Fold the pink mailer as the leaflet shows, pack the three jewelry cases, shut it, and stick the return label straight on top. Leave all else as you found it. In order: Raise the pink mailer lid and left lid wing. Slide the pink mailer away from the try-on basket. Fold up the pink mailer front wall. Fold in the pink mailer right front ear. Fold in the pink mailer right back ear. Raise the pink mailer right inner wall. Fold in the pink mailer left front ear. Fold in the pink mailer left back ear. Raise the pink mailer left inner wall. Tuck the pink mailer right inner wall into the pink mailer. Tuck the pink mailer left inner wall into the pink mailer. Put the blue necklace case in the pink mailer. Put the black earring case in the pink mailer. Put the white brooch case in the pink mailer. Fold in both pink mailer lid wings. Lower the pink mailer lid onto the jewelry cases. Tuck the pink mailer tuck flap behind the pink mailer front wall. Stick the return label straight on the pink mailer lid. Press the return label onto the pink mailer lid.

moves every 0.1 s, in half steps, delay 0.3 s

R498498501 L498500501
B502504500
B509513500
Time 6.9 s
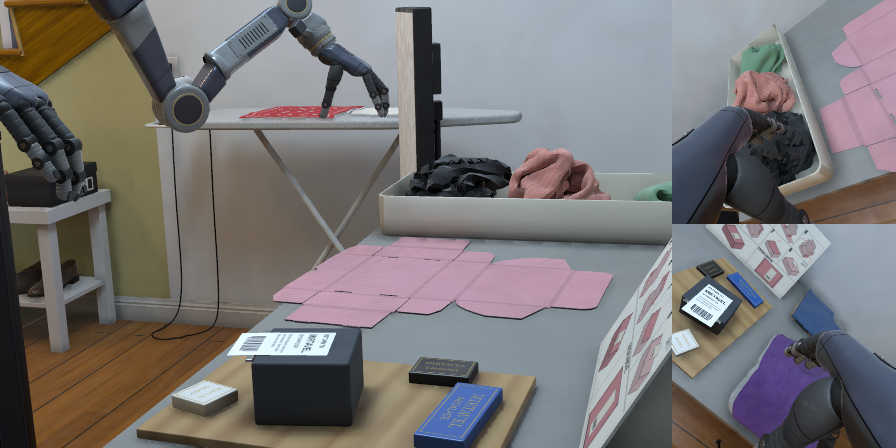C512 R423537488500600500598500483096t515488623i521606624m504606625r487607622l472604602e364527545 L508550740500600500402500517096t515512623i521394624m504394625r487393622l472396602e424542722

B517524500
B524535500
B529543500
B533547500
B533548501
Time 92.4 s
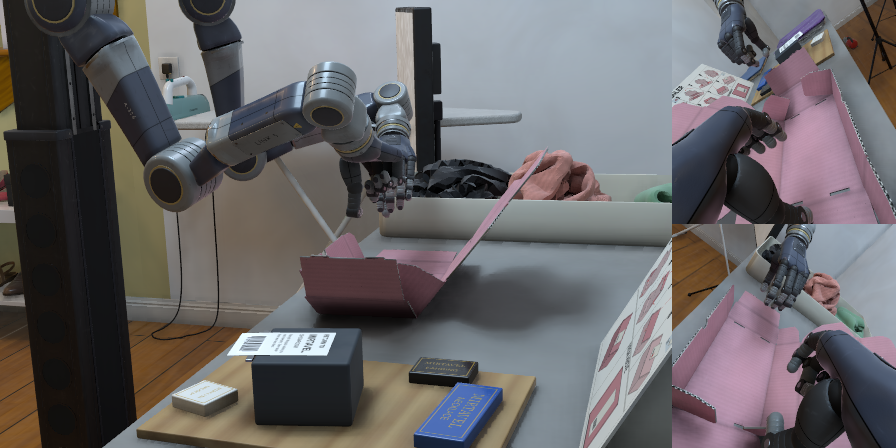C512 R510572607507598516540483590033t517515612i516582615m506543582r490541566l478539559e442557612 L519585673497595469508531595076t515499624i521408625m504407625r487407621l473407608e454566719

Rt500494500i503502500
Rt499497500m500509500
Rm500503500
hold
Lt500502500i499498500m500507499r500502500
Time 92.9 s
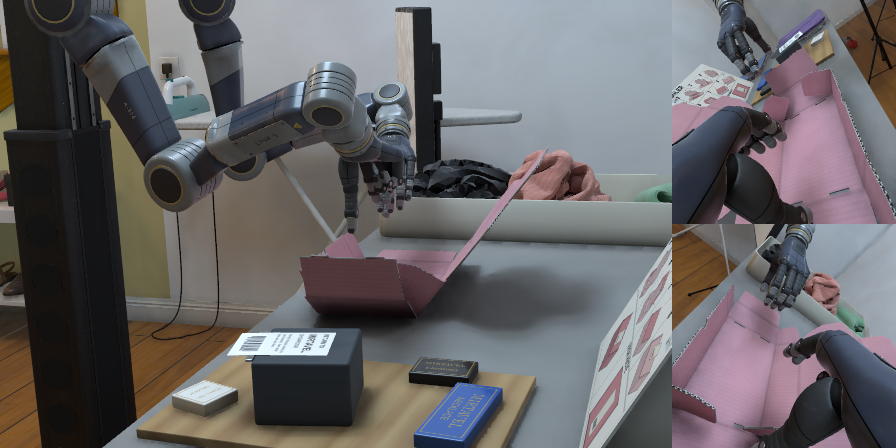C512 R510572607507598516540483590096t516489623i523605625m506605625r490541566l478539559e442557612 L519585673497595469508531595076t515499624i521408625m504407625r487407621l473407608e454566719

Lt500506500i498493500m501529489r501521496l500508502
Lt500510500i496489499m502542471r501541480l504536498
Lt500511499i495490498m502537458r502546457l507552475
Lm503519467r503529455l505539454
Lr501510472l502515459
Li500499500m500502493r501501490
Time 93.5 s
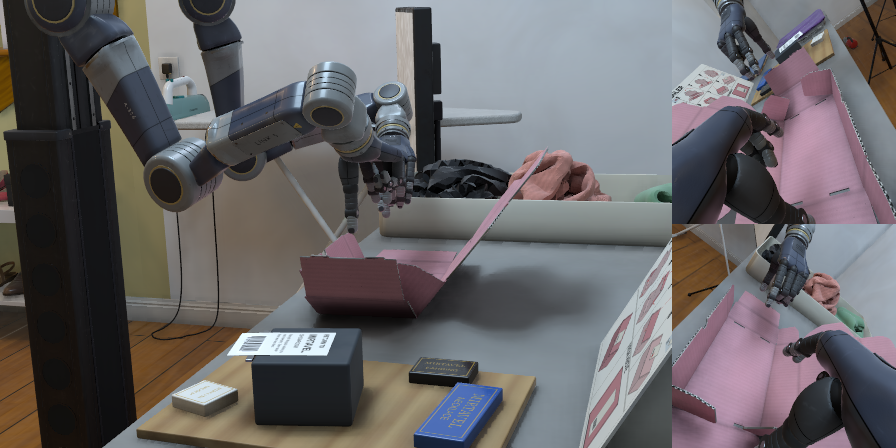C512 R510572607507598516540483590096t515488623i524605624m506607625r490541566l478539559e442557612 L519585673497595469508531595071t515508624i518398625m504446604r488442608l476435610e454566719

Lm500500495r500500498l500499492
Lr500500498
R500502513498498501500t500505502i500494501m500494500 L493502511500498500500r500500498l500499497
R506510543491494505500t500512502i500488501m500488500 L473510544496494501500r500500498
R510518574482492506500t500512501i500487500m500488500 L454518574493492501500r500500498
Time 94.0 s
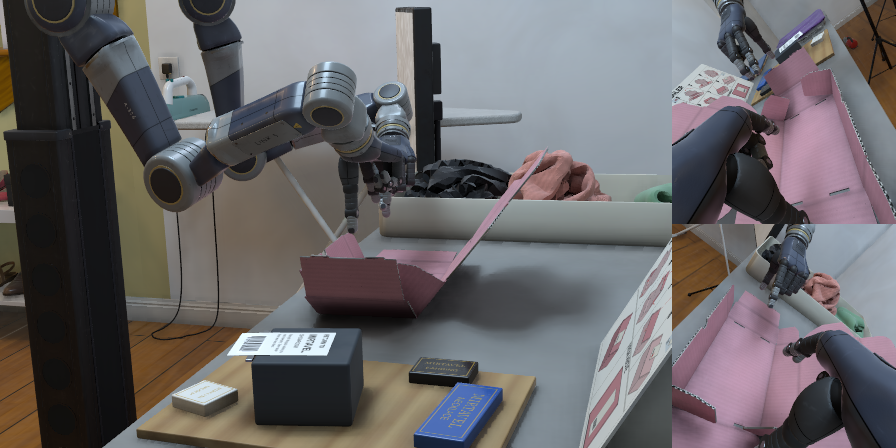C512 R510572607507598516540483590096t515488623i524605624m506607625r490541566l478539559e442557612 L519585673497595469508531595072t515512623i515394624m506457575r490460570l479462561e454566719

R513526584479490506500t500511500i500490500m500488500 L445522586492490499500r500500498
R510540574482490506500i500489500m500488500 L445522586492490499500
R506562546490494503500i500488500m500488500 L446522583493490501500
R503578520496498501500t500503499i500489500m500488500 L450524575498492501500
R499584506t500510500m500489500 L457534559510494503500
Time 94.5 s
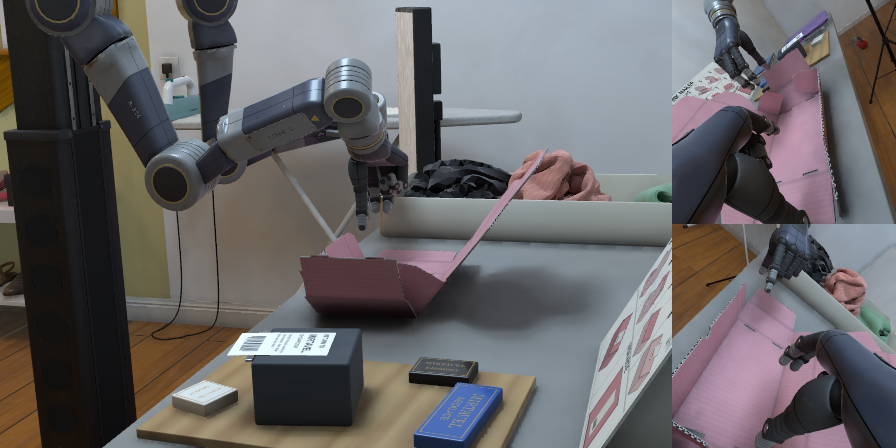C512 R512577622501600504534496594072t515503627i523589626m506591625r490541566l478539559e441557616 L510589688500593464501536593072t515512623i515394624m506457575r490460567l479461560e443567717

R497586500t500511500i500495500m500495500 L470542539522496503500
R499586498t500509500i500496500m500496500 L485544514531498501500
R497578500t500500499i500498500m500499500 L496542498535500503500
R497554500t501507499i500494499m500494499r500500499l501500499 L500540490537500502500
R497534500t500504500i500499500m500499500r500499500l501500500 L505536486536500500500
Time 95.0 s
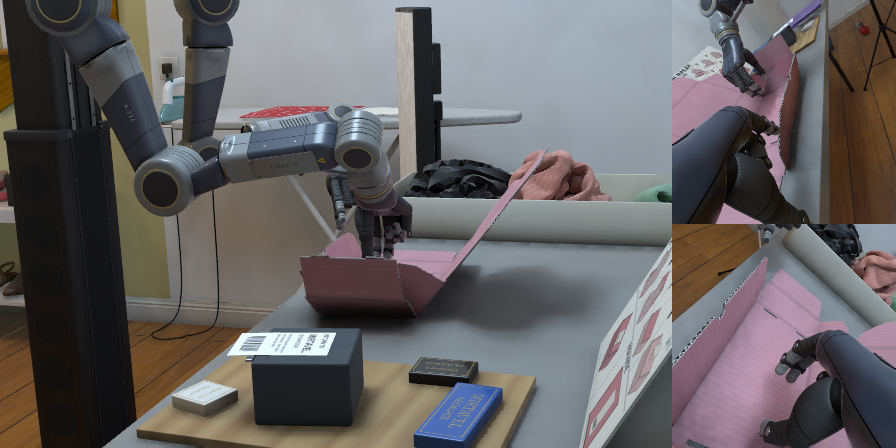C512 R513599627500600500532500595047t515513625i523575626m506575625r490541566l478539559e436560618 L499599704501596472495528596072t515512623i515394624m506457575r490460567l479461560e434566713

R497526500t500505500 L514524482531500501500
R497524500t500506500i500499500m500499500r499500500e502500506 L525510480526500500500
Rt500508499i500497499m500497499r500500497l500500497 L536496487
R496526501 L544486491503500500500
Rr500500497 L547482486
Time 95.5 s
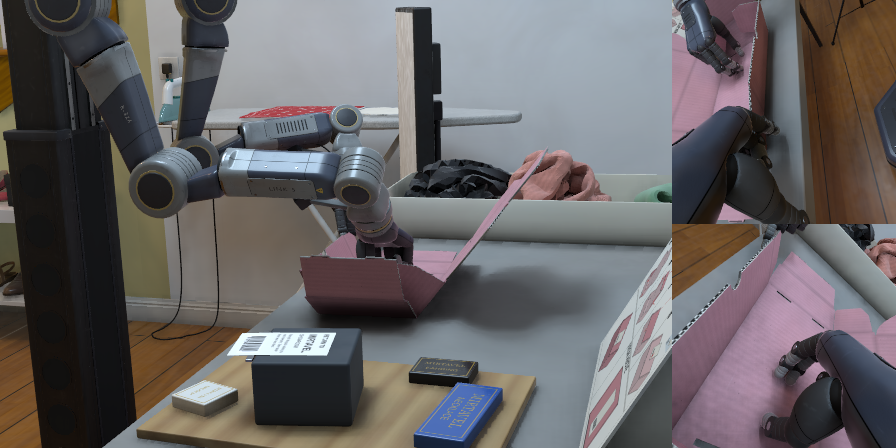C512 R513610627501600500532500595038t516518624i523572625m506572625r490540566l479539559e435560618 L501608702500600503495497600072t515512623i515394624m506457575r490460567l479461560e430566713

Rt499507499i500498500r500500497l501501498 L545480480
R494524499t499508499r500500497l501501498 L539480469
Rr500500497l501501498 L535480460
Rt499509499i499497500r500500497l500500498 L526482452
Rl500500498 L515486448
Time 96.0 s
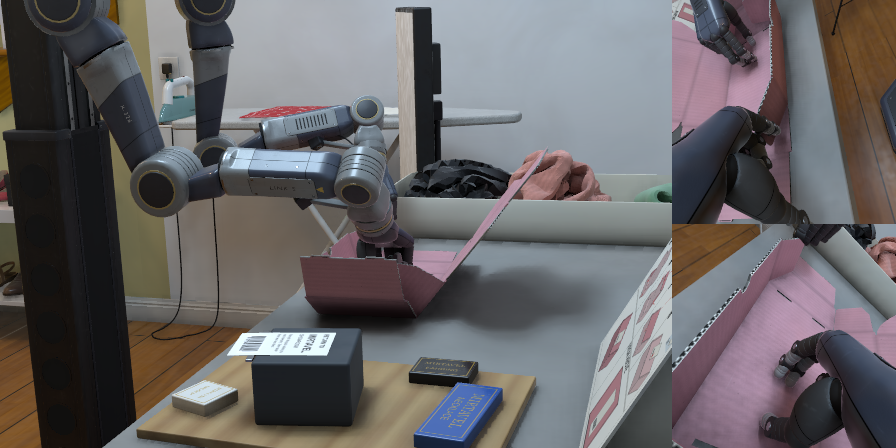C512 R514610627500600500532500595037t516518624i524571625m506569624r490540561l479540555e435560618 L513604697499600507495493600071t515512623i516395624m506457575r490460567l479461560e443567717

Rr500501498l500500498 L504492446i499498499
Rl500501498 L495494445
L485498448
Rt499508500i499498500r500501499 L477504454500500500500i500496498
L472508461i500495498
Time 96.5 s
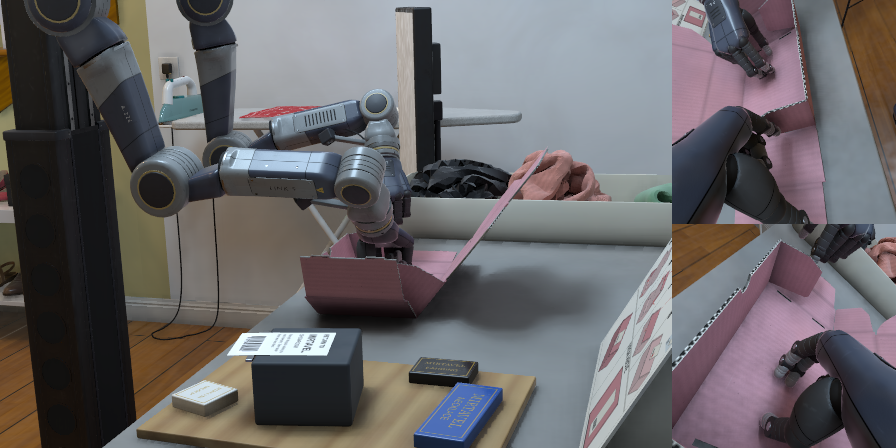C512 R514610627500600500532500595037t516518624i524571625m506569624r490540558l479540552e435560618 L517601685500600507495493600071t515512623i515397624m506457575r490460567l479461560e447567718

L468510469i500494498
Rt499507499r499502500 L467512477i500493498
Rt499506499m500501500l500500501 L469512483i501494498
Ri500499500r500501501 L471510489
Rt499506500i500499500 L485506497
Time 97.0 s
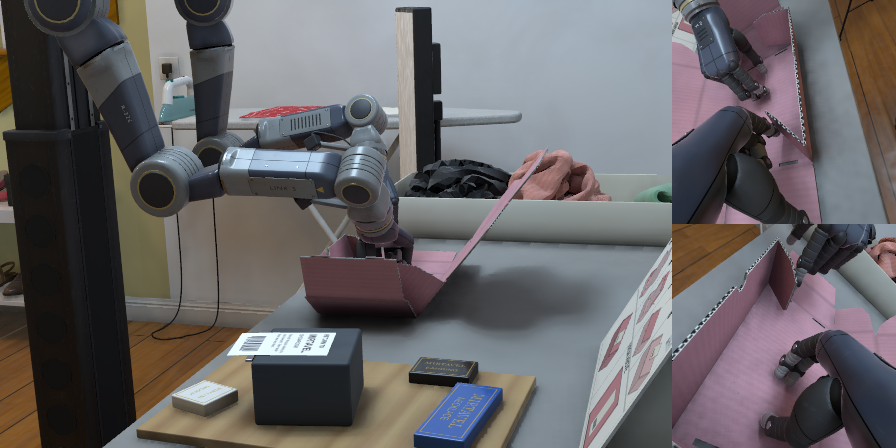C512 R514610627500600500532500595037t516518624i524571625m506569624r490541557l478541551e435560618 L510602674500600507495493600072t515512623i514395624m506457575r490460567l479461560e443567718

Rt499508500i500498500m500499500 L515496506i501499500
Rt499510499i499497500m500498500r500500499 L541486516i501500500
Rl500500499 L553484532i500502501
Rt499509499 L549488546i500502501
Rt499507499i500498500m500501500 L534492557i500503501
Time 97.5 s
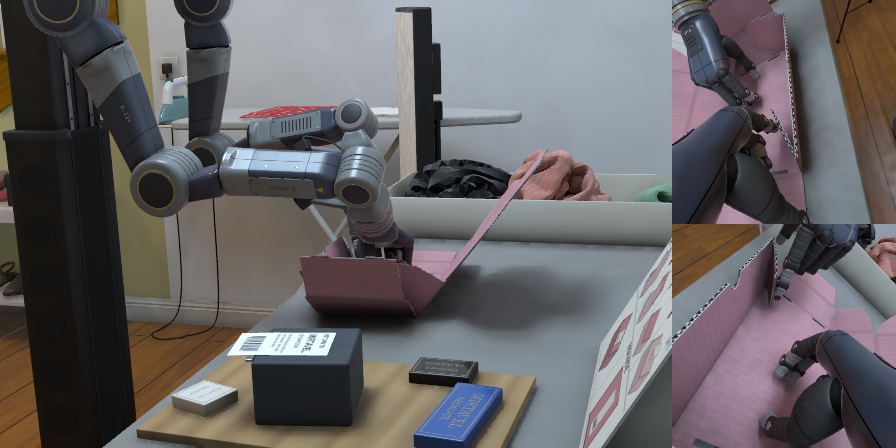C512 R514610627500600500532500595037t516518624i524571625m506569624r490543558l478541552e435560618 L509602674500600507495493600074t515512623i515391622m506457575r490460567l479461560e441567718

Rt499506500 L521498562
Ri500499500m500502500l501500501 L507504558
Rt499505500r500500501 L499506547
Rt499506500l501500502 L499506524
Ri499498500 L499502506
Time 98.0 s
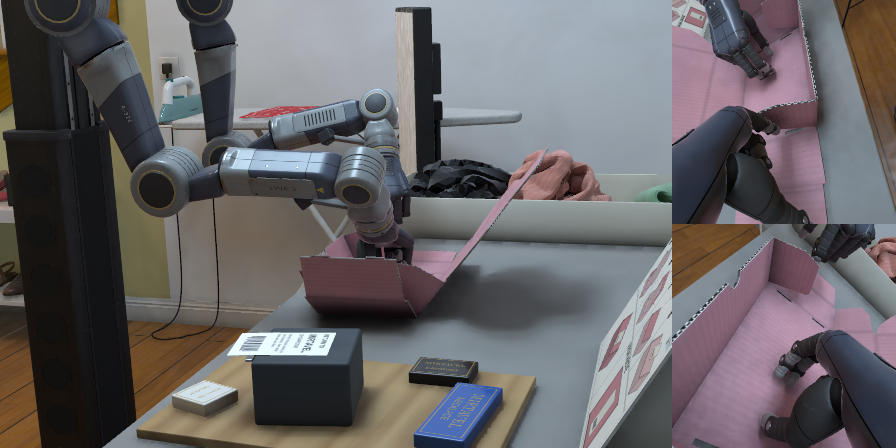C512 R514610627500600500532500595037t517518624i524571625m506569624r490543557l478541551e435560618 L517601688500600507495493600072t515512623i515394624m506457575r490460567l479461560e447567718

Rt499508499m500499500
Rl500500499
hold
Rr500500499
L503500498
hold
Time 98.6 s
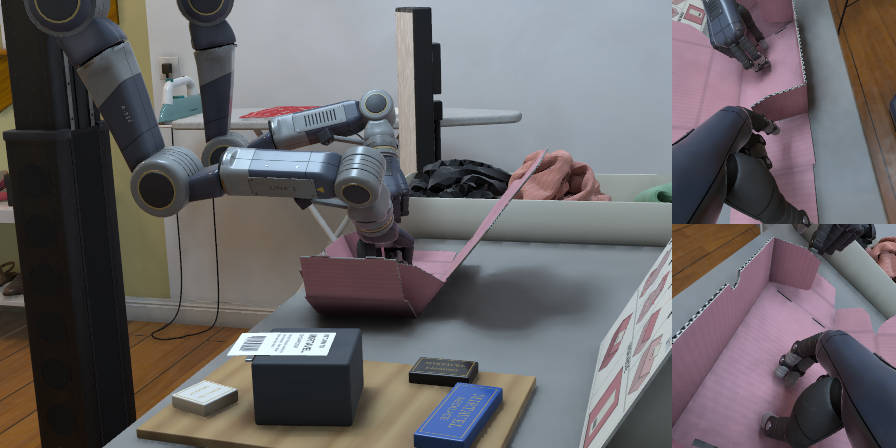C512 R514610627500600500532500595037t516518624i524571625m506569624r490543558l479541553e435560618 L517601692500600507495493600072t515512623i515394624m506457575r490460567l479461560e446567718

L503502498
hold
hold
Rt499507500
Rm500501500r499500500 L510492503e510498510
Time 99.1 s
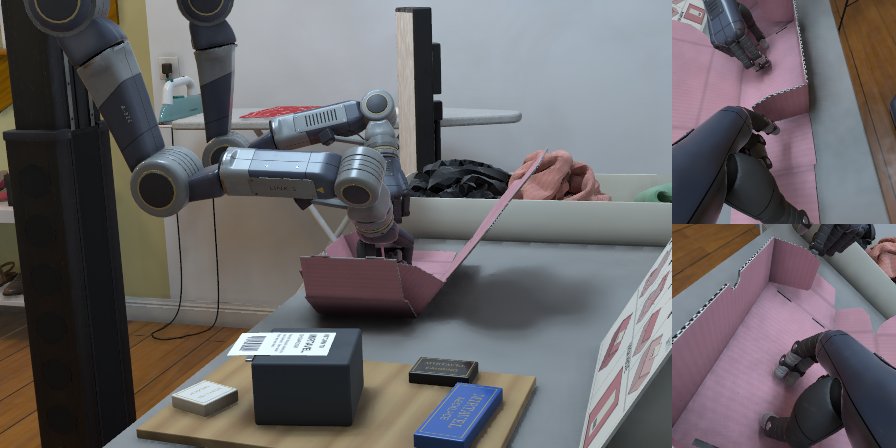C512 R514610627500600500532500595037t516518624i524571625m506569624r490542557l478541552e435560618 L517602692500600507495493600072t515512623i515394624m506457575r490460567l479461560e447567718

Rl500500501 L539472510494500499500
Rr500500501 L565456518492500499500
Rt499506499i500499500 L580454514493500501500
L583462506496500501500
L589478494
Rt499508499i499498500m500499500 L593490483503500500500
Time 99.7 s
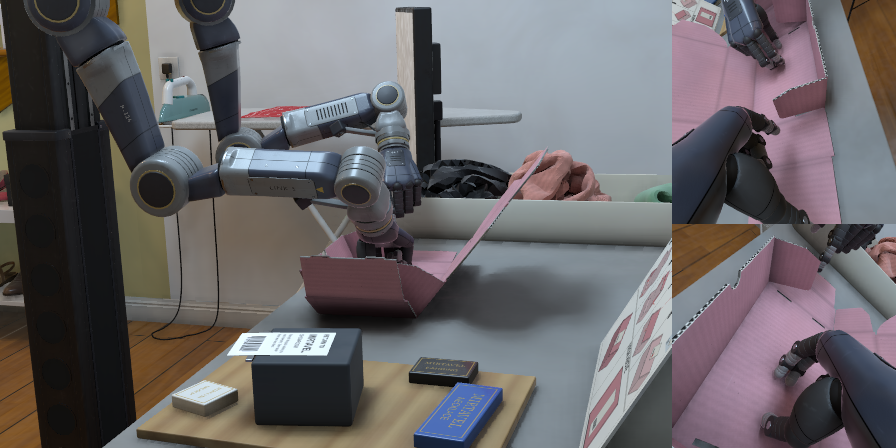C512 R514610627500600500532500595037t516518624i524571625m506570624r490542558l478541553e435560618 L527595694500600503495497600072t515512623i515394624m506457575r490460567l479461560e460564722

Rt499511499i499497500m500498500r500500499l500500499 L594496477507500499500
Rr500500498 L588506477506500498500
Rl500501499 L576528476506500498500
Rt499510499 L554552478
Rt499508500i499498500m500501500r500501499 L521576481
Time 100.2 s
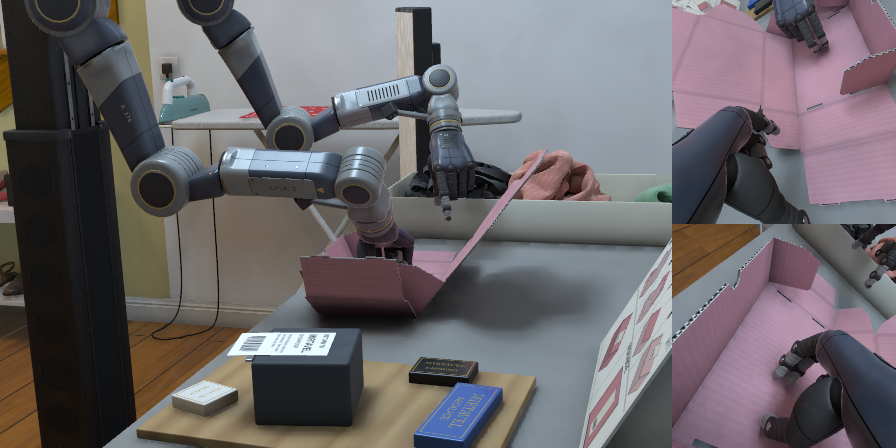C512 R514610627500600500532500595037t516518624i524571625m506569624r490542558l478541553e435560618 L549590692499600504495496600072t515512623i515394624m506457575r490460567l479461560e479556724

Rt499507500 L492580486
Rt499506500i500499500m500502500r500500501l501499500 L467556487
Rt499505500l501499501 L457526491
Rr500499502l501499502 L458506502
Rr500499502 L460498511
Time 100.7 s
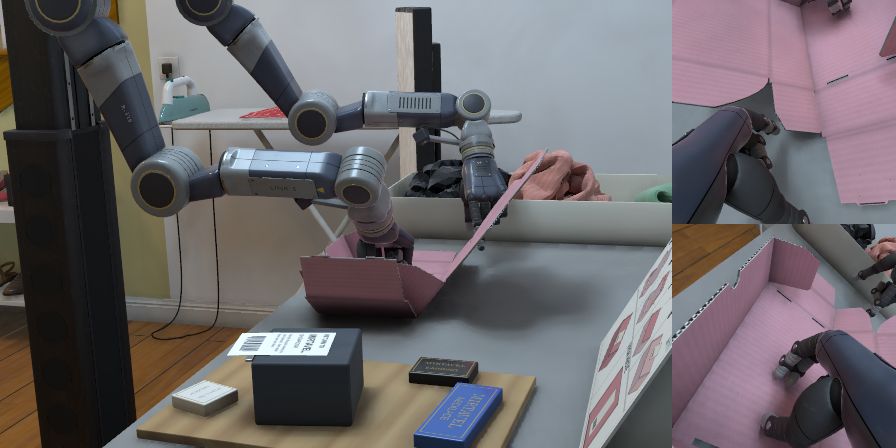C512 R514610627500600500532500595037t517518624i524571625m506569624r490543556l478542551e435560618 L560605687499600507495493600072t515512623i515394624m506457575r490460567l479461560e488550720

Rt499506499 L461482512
Rt499507499 L458472505
Ri499499500m500499500r499500499 L455470495
Rt499510499i499498500m500498500l500500499 L456472483501500502500i501500500
Rt499511499i499497500r500501498l500501498 L459476474
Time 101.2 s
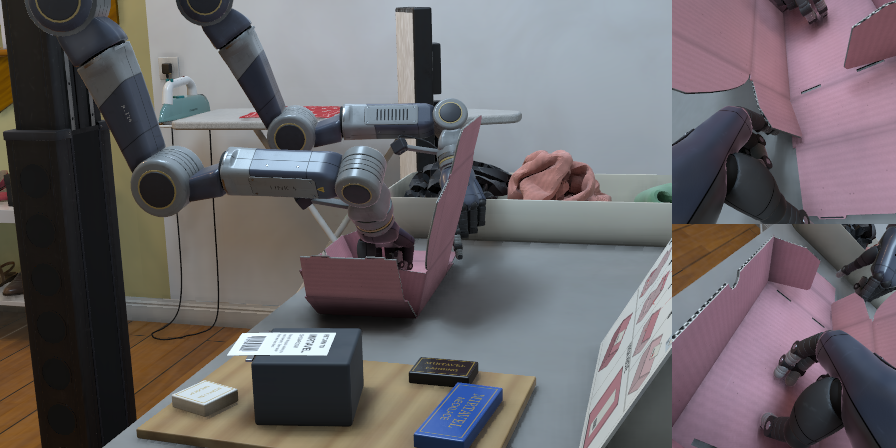C512 R514610627500600499532500595038t517518624i524571625m506570624r490542559l479541553e435560618 L549606688500600506495494600072t515512623i515394623m506457575r490460567l479461560e477557721

Rr500501498 L463480463
Rt499510499 L470488455
Rt499508499i500498500m500501500 L476494450i501500500
Rt499507500 L485500448i501500500
Rt499506500i500499500 L493506449i500501500
